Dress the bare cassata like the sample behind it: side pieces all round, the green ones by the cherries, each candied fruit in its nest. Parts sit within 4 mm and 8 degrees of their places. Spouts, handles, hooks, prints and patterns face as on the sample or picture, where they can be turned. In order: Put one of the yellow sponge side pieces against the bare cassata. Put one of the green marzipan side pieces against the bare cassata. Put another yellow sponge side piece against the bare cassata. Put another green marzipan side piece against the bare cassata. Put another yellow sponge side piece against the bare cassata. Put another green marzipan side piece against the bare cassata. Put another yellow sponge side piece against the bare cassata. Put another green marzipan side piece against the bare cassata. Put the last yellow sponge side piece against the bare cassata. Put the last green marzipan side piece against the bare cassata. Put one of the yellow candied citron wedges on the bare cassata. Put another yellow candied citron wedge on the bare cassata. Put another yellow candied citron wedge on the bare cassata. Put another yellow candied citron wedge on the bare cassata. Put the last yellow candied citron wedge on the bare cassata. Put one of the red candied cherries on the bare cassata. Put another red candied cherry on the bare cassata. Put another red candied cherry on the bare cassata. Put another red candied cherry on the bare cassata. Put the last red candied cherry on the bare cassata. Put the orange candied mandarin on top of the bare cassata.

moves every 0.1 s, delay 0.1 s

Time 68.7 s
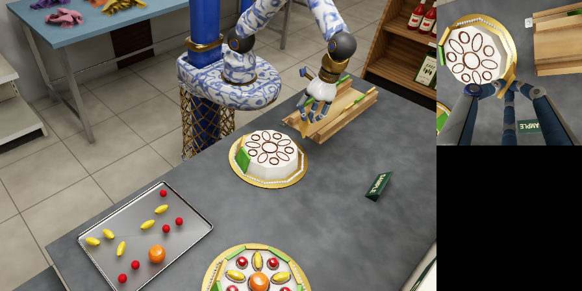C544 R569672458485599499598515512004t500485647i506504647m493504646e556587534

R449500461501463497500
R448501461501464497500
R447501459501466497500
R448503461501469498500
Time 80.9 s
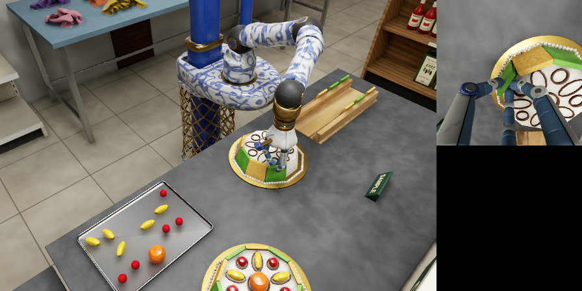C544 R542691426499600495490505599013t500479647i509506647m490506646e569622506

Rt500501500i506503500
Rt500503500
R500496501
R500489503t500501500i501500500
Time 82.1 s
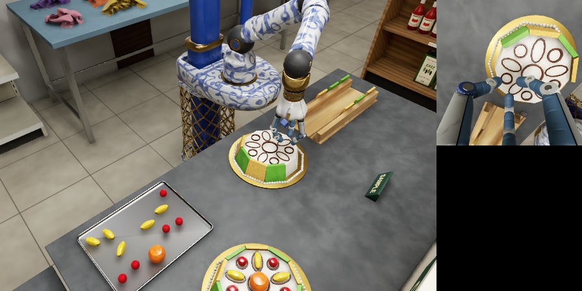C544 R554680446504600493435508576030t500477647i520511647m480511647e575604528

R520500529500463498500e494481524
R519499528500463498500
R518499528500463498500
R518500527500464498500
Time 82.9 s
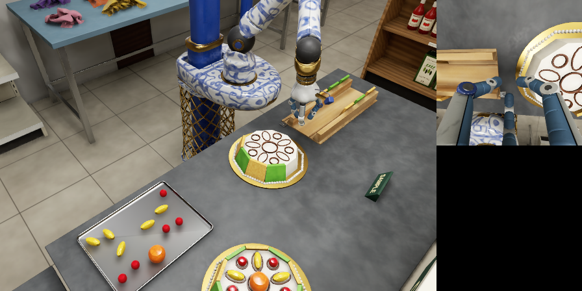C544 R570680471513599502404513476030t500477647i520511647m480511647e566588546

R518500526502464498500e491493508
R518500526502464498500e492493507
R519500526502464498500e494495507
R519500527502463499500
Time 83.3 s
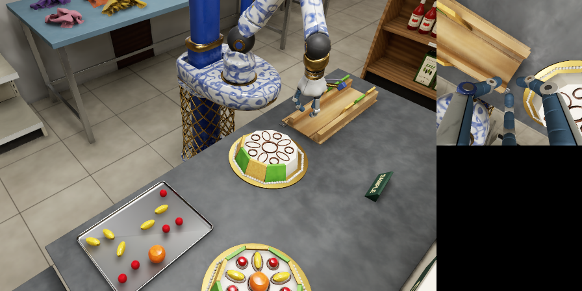C544 R578680482512599511431516430030t500477647i520511647m480511647e562585550

R519499527502463499500
R520499528503464499500
R520500529503464500500
R521500530502464500500
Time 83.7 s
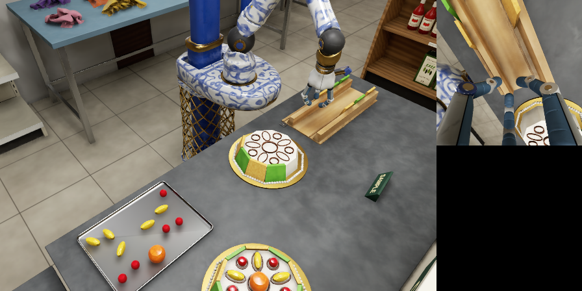C544 R587680495505598519478519404030t500477647i520511647m480511647e560583553

R522500532502464500500
R523500534503464500500
R524502535502465501500e508502513
R525505535502467501500
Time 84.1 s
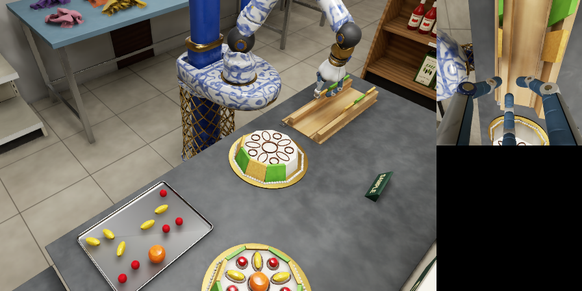C544 R596680509493598521531522408030t500477647i520511647m480511647e560583557

R521508531502474501500
R514508522501484500500
R508505512501493500500
hold
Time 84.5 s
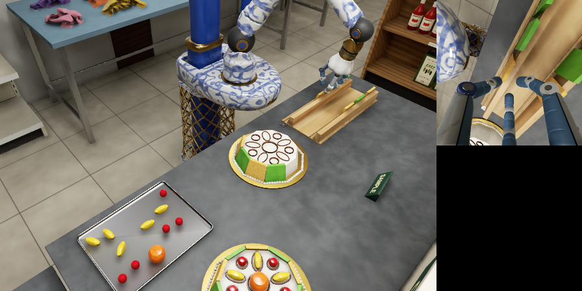C544 R604683521484597518564524427030t500477647i520511647m480511647e563584562

R501500500
hold
hold
R499504501
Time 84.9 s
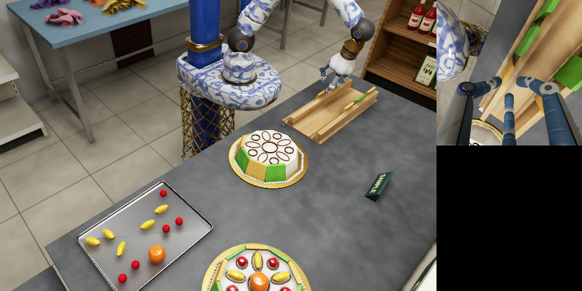C544 R605683523483597518565525428030t500477647i520511647m480511647e564585562

R498510502499500499500t500501500i499500500m501499500
R498515503t500506500i496497500m505497500
R498517504
R498516503t500506500i495497500m505497500
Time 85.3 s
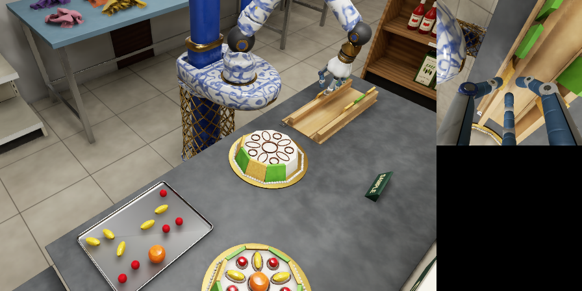C544 R605688524484597518565524428024t500480647i518510647m483510647e565585562

R498512503t500506500i495498500m505497500
R498506501t500503500i495498500m505497500
R499502500t500500499i495497500m505497500
Ri495497499m506497499
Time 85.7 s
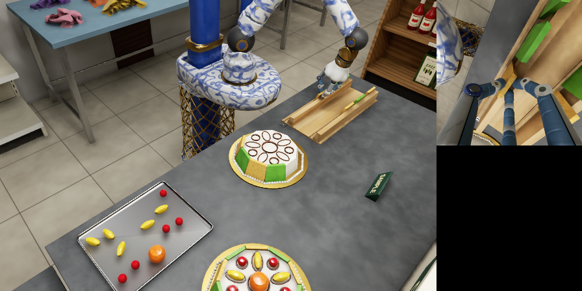C544 R604692525484597518565524428013t500484647i512507647m488507647e566586562

Ri495497499m501500499
R500500500i495497500
hold
Ri495497500
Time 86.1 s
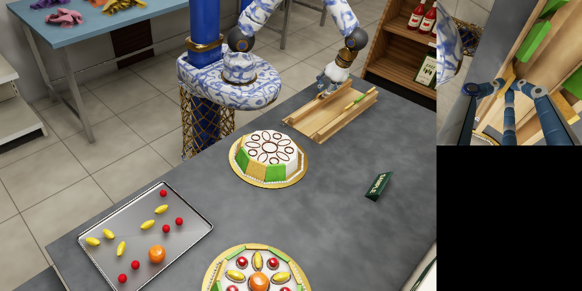C544 R604693524484597518565524428009t500483647i507505647m490506646e566586562

Rt500504499i496497497m504497498
Rt500506497i494495494m508495496
R500496500i495496495
R500489500t500506498i494496496
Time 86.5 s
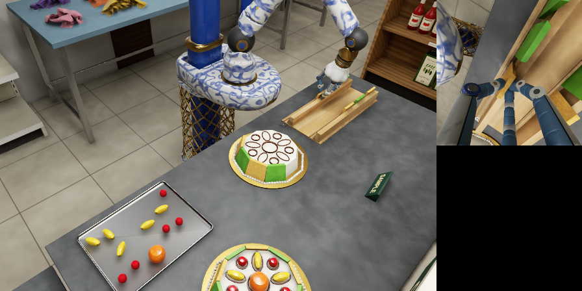C544 R604693524484597518565524428005t500484646i506504646m492505645e566586562

R500476500
R500461499
R494457489500509500500
R486464473499523499500e484493496
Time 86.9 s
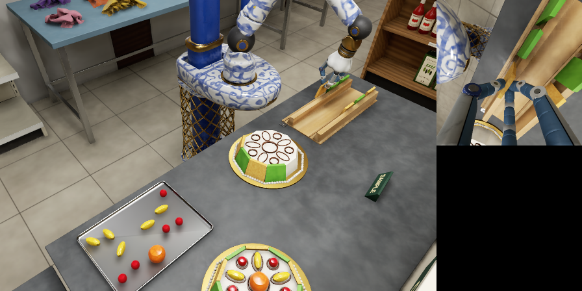C544 R604680524485597518564523427005t500484646i506504646m493505645e561583562

R481477461499532499500
R479490458498535500500
R479499459498537500500
R480501461498537500500
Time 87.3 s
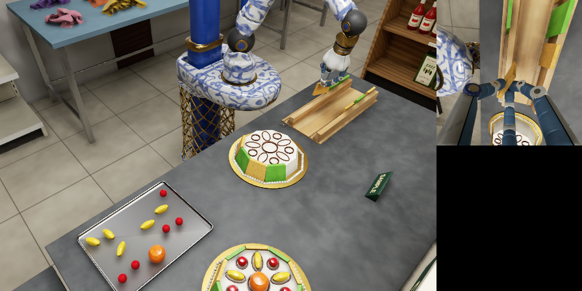C544 R596672508495598520524521405005t500485646i506504646m493505645e556581559

R482501463498536501500
R483500465498536501500
R483500466497537501500
R483500467497537501500e508506491
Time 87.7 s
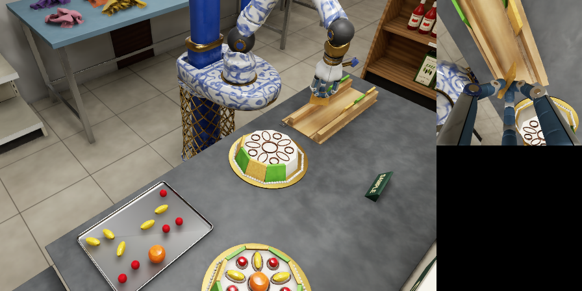C544 R588672492506598518470519407005t500485646i506504646m493505645e558583553

R484500467498536501500e511507491
R484500468498536501500e511508489
R483500468498536501500
R484500468498536502500
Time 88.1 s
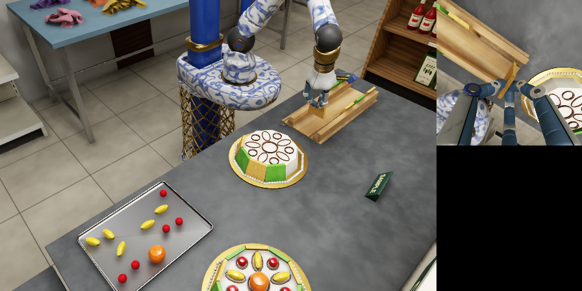C544 R581672477512599511425516436005t500485646i506504646m493505645e562586549

R485500467499536502500
R485500467499536502500i494497497
R483501467499536502500
R483501465499537503500
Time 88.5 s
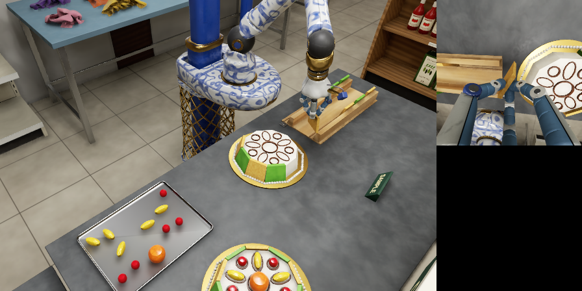C544 R574672463513599503402513484005t500485646i506504646m493505645e567591542

R483500463499537503500e513521476
R482500462500536502500e510523473
R480500460500536502500e504525468
R478501456500537502500e498527463
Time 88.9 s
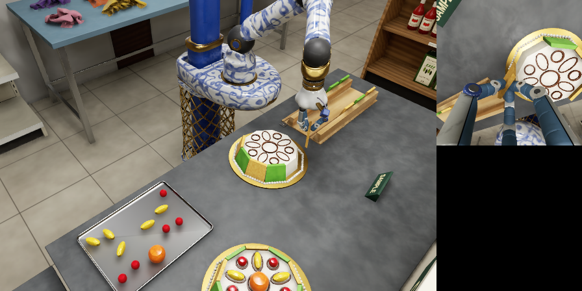C544 R567672446509600497408509538005t500485646i506504646m493505645e572600531

R480511458500532501500e496528463
R483527464500523501500
R489532477500514501500
R496527490i494495496
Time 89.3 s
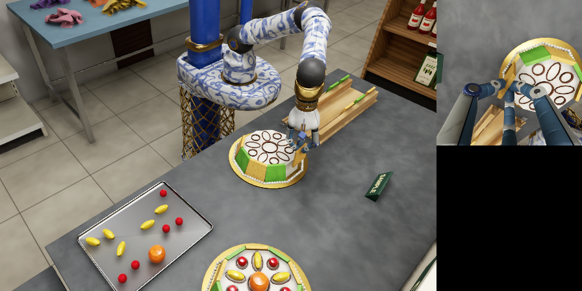C544 R558680430505600496431507572005t500485646i506504646m493505645e571612515

R500516499t500505497
hold
R500501500499500500500
hold
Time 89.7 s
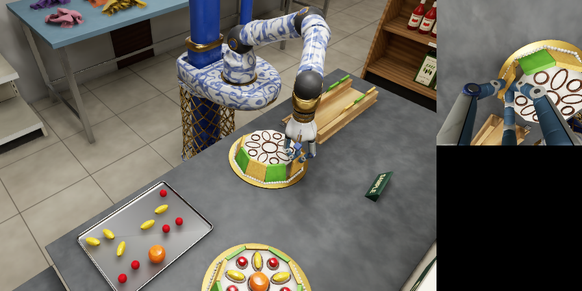C544 R558686429505600495433507574005t500485646i506504646m493505645e571616512

hold
R499502502501500501500
R497505503503501502500
R497508503504502503500
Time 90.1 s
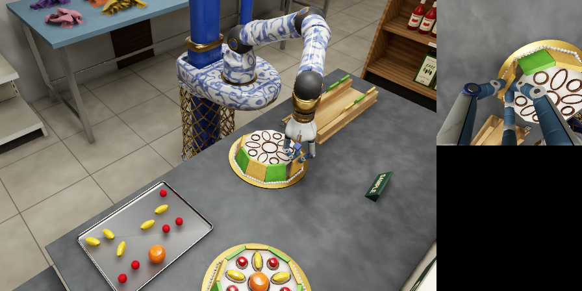C544 R558686429504600495433506574005t500485646i506504646m493505645e571616512

R498511502504502503500
R499510501
R499508501t500505498i494496496
R499504501t500502499i497498498m502498499
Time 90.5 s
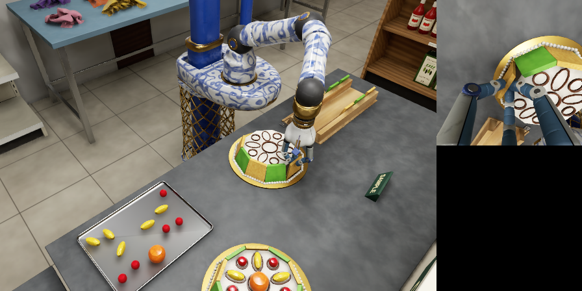C544 R557691430501600500435501576005t500485646i506504646m493505645e572619510

R500501501t500499500i501500500m500501500
R499499502m499501500
R497498503t500499500i501501500m498501500
R497498503t500498500i502501500m498501500
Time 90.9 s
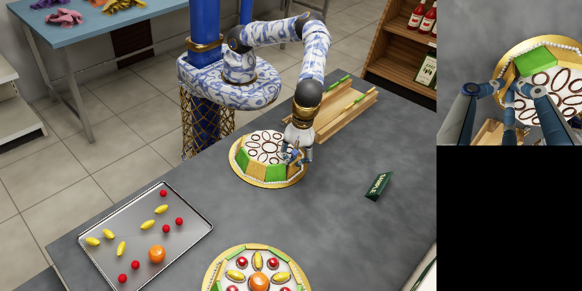C544 R556691431501600500435501576007t500483646i507505646m492506645e572619510

Rt500497500i503502500m497501500
Rt500494500i510505500m493504501
Rt500496500m493504501
Rt500499500m494503501
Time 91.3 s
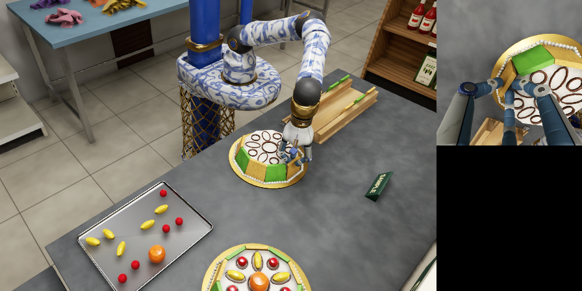C544 R556691431501600500435501576019t500478646i513508646m487508646e572618511

Rt500502500
R499498501
R498492502m499500500
R499484506500498500500t500498500i503501500m497501500
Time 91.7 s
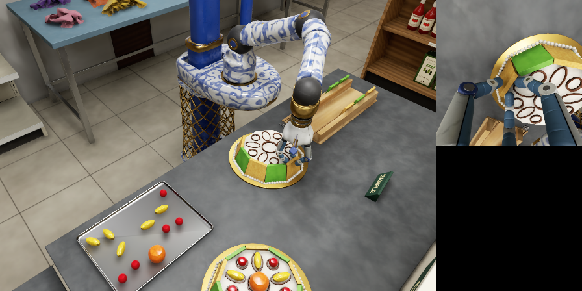C544 R555690431501600500435501576024t500479646i517510646m483510647e572618511

R503475517500491500500
R510472529499482499500i502501500e508475530
R520482540499473498500m499501500
R528494546499466498500
